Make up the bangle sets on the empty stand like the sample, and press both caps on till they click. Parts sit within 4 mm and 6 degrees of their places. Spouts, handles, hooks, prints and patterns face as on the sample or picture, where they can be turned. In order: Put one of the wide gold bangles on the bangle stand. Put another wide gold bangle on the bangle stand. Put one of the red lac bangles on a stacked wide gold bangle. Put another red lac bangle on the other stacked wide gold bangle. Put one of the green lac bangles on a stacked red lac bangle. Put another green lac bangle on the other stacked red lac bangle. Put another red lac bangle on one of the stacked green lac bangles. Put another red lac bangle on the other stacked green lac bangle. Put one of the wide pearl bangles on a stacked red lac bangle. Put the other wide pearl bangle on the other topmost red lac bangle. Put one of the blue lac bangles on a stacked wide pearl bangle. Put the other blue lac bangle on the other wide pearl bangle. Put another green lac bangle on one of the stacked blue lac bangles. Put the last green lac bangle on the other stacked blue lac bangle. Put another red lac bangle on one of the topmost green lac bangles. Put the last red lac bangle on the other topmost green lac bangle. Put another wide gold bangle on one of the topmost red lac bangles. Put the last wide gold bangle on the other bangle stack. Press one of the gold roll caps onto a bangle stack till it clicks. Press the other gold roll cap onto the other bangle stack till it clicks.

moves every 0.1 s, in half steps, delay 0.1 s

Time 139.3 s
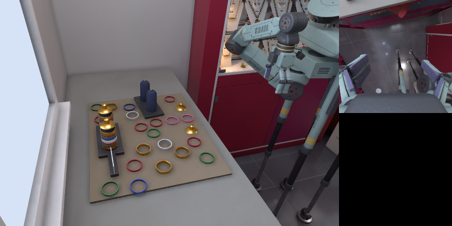C534 R610610468500600500491500600120e588591544

hold
R500494500
R500480500e500482500
R500464500e500464500
R502458500e500456500
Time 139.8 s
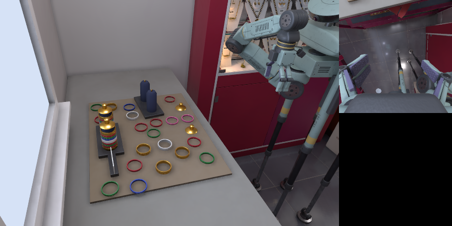C534 R609608468500600500491500600120e588590544

R500462500e498460500
R500472500e498470502
hold
hold
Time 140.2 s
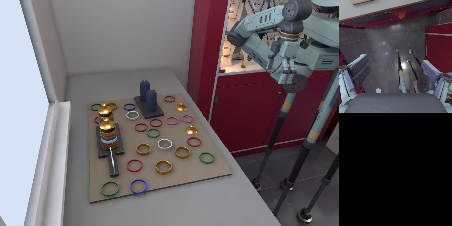C534 R610599467500600500491500600120e588581544

hold
hold
hold
R470512511
R439528522e491532533
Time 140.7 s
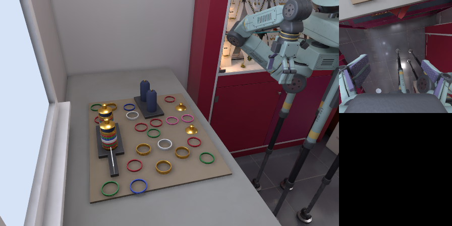C534 R610599468500600500491500600120e588581544

R417538531e494536546
R407542535e496538548
R405544535e507526552
R401546536e517512551
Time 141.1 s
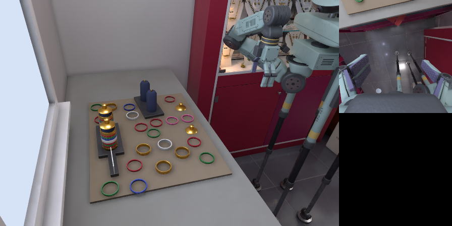C534 R593607473500600500491500600120e586589552

R401544536e522498546
R403542536e514508536
R421534530e502516520
R443526521
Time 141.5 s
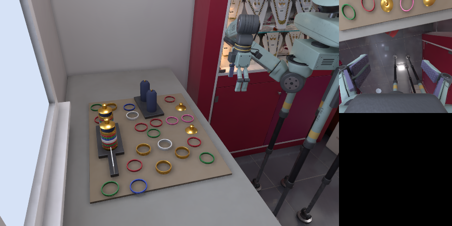C534 R575615480501600500491500600120e590591562

R471512508
hold
hold
hold
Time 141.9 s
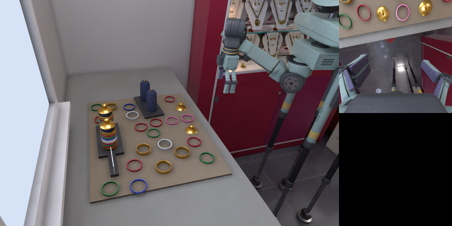C534 R564620484501600500491500600120e589594563

hold
hold
B503500501
B510501503
B522502506
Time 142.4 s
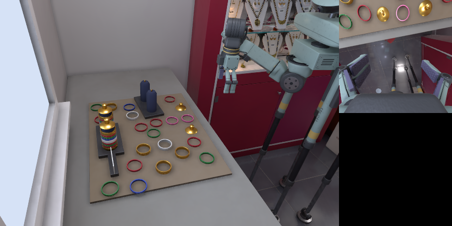C534 R565620484500600500491500600120e589594563

B534503509
B544505512
B551506514
B558506516
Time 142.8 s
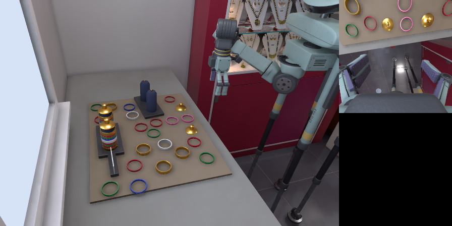C534 R552620477500600500488500599120e575594557

B562506518
B565507519
B565507518
B563507518
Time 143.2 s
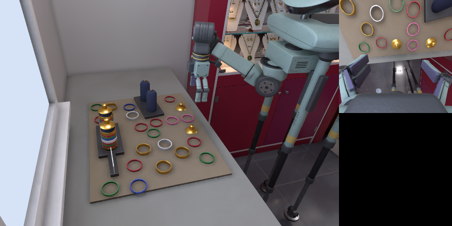C534 R529620463500600500483500599120e547594544

B559506517
B552505515
B543504512
B533504509
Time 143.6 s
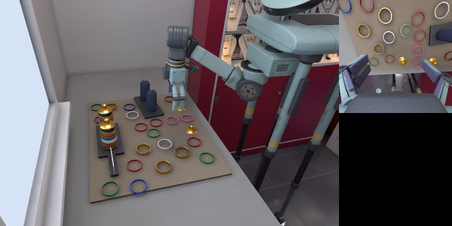C534 R507620448500600500478500598120e521594530

B523503507
B513501504
hold
hold
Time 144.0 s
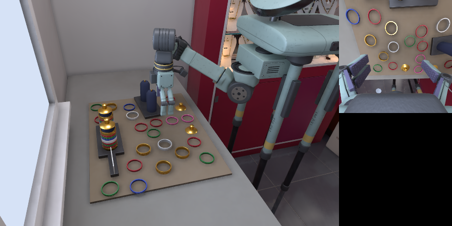C534 R498620441500600500476500597120e510594523

hold
hold
hold
hold
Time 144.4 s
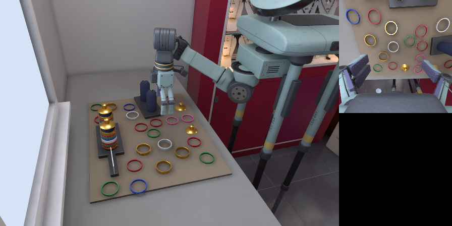C534 R498620441500600500476500597120e510594524

hold
R486526493
R474554485500500500460
R465574481500500500460e491520496
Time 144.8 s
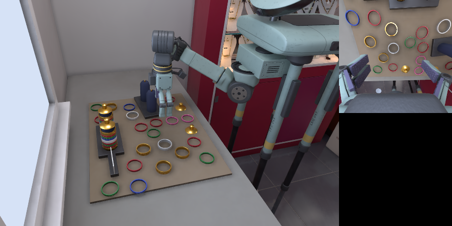C534 R496624440500600500476500597120e509595523

R461582480500500500460e495508497
R458582478500500500460e490518492
R456584479498500500463
R456590477
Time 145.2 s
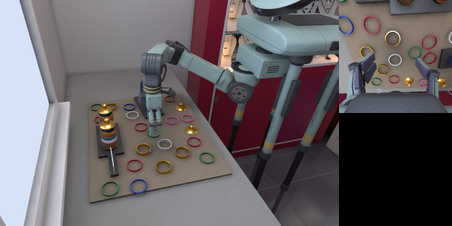C534 R487641436501600501476500597092e507599522

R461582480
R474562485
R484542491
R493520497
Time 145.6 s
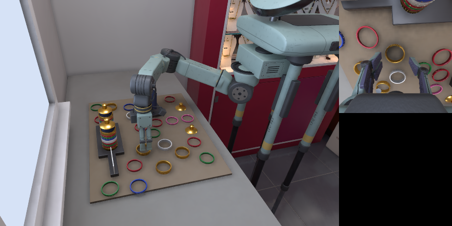C534 R480657432501600500476500597069e503608518

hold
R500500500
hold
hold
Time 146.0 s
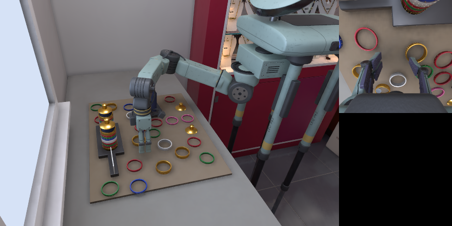C534 R480659432500600500476500597069e503609518

R492496518
R484494538
R477496552
R475498555
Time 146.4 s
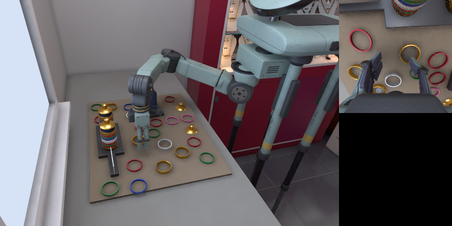C534 R477658437500600500476500597069e504609521

R480502541
R488506527
R495506513
hold
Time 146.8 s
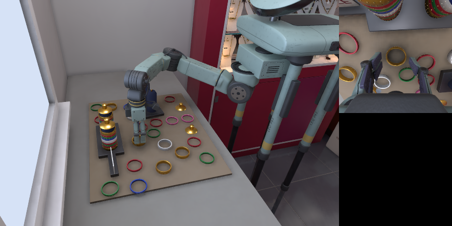C534 R474659445500600499476501597069e506610528

hold
R500514498
R500526500
R502524500
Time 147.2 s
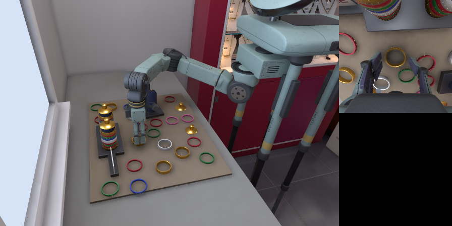C534 R474661445500600500476500597069e506611529

R500514500500500500479
R500508500
hold
R500502500
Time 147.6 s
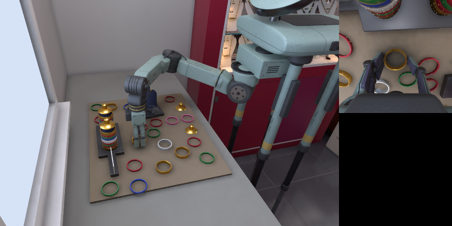C534 R474664445500600500476500597059e506613529

hold
hold
R499470506
R500440518
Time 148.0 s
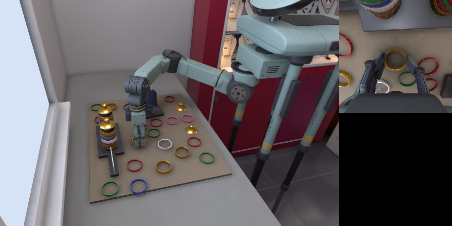C534 R474664445500600500476500597058e506613529

R502428545
R501430571500502500500
R500434586
R501436588502502500500
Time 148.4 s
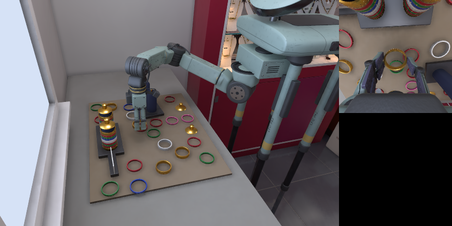C534 R474650454500600499477500597058e510606535

R502438585502504500500
R501438590e552460550
R500442592e560450548
R502450592502504500500e555466543
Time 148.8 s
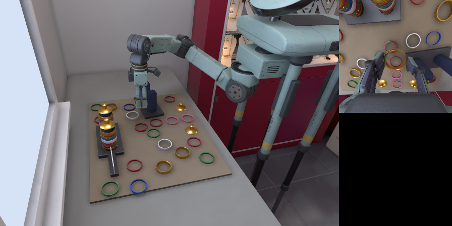C534 R474636474500600500479500598058e520600548

R501466598e549492547
R500484602500502498500e548508549
R501496608500502498500
R503500608502504500500
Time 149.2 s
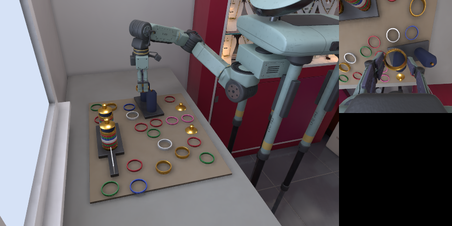C534 R474628498500600499481501598058e532597558

R501500608e558500542
R500502602500502500500e561484534
R501506578500502500500e546490525
R501512549
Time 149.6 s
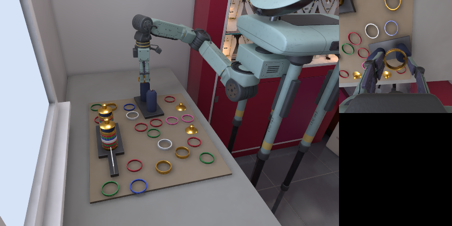C534 R474628518500600499482501598058e544597567

R498510521
hold
R502500500
hold
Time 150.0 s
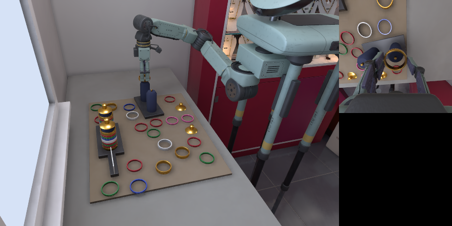C534 R474630525500600500483500599058e547598569

R500502500
R500512500
R500526500
R500538500
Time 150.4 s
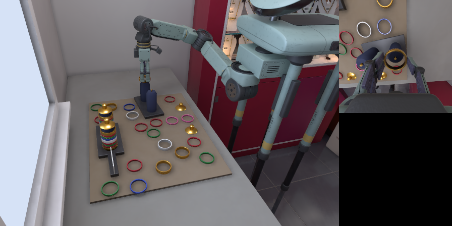C534 R474631525500600500483500599058e547598570

R500546502
R500562500
R500578500
R500588500
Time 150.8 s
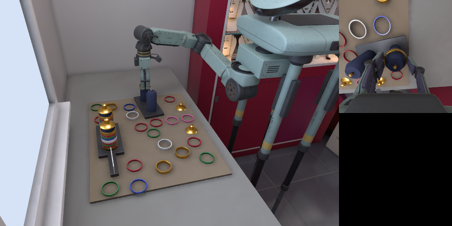C534 R474644525500600500483500599058e548604572

R500580502
R500556500
R500526500500502500511
hold
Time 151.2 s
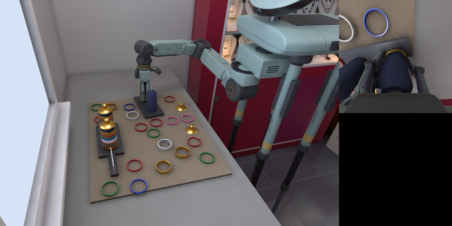C534 R474658525500600500483500599058e548612575

R502500500500500500500
R500500500
hold
hold
hold
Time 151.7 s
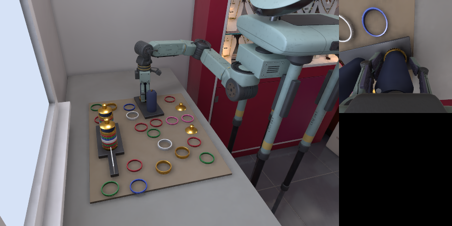C534 R474659525500600500484500599069e548613575

R500468500
R500436500500502500500
R502414500500504500500
R498406498
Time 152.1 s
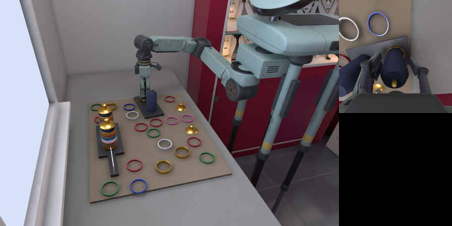C534 R474652525500600500484500599069e548609574

R480410492500502500500
R457430483500502500500
R433470474502502500500
R419512467502504500500
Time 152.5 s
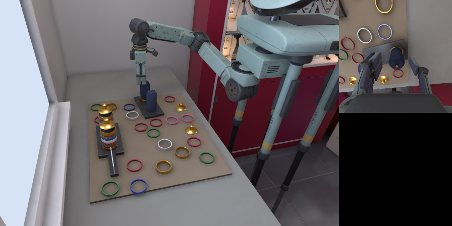C534 R468633522500600500486500599069e543600568

R415542467
R417560469500502502500
R422566470500502502500
R424566470500502502500
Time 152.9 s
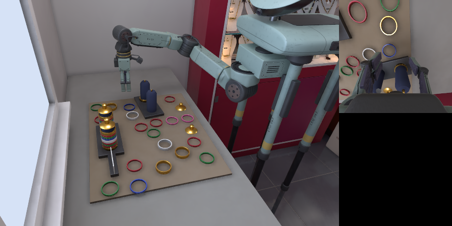C534 R452640516501600500488500599069e529602558

R422568470500502502500
R426568471500502502500
R447554481
R471538490500502502500
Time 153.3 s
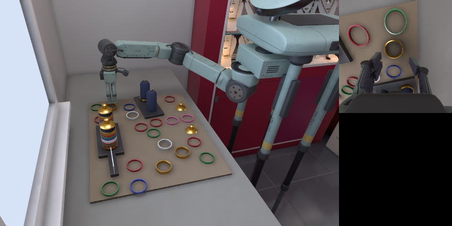C534 R436654510501600500490500599069e516609547

R487520497
R496508499
R500502500500500502500
hold
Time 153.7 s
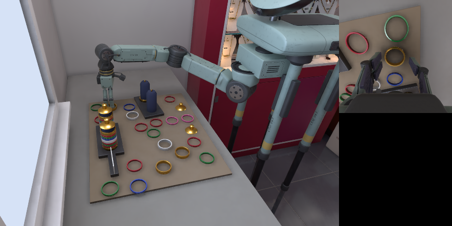C534 R432659508501600500491500600069e514612544

hold
R500516500
R500528500
R500526500
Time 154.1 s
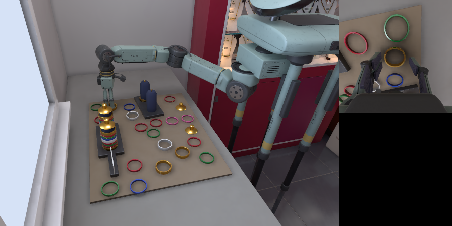C534 R432661508500600500491500600069e514612544

R500514500500500500479
R500506500
R500506500
hold
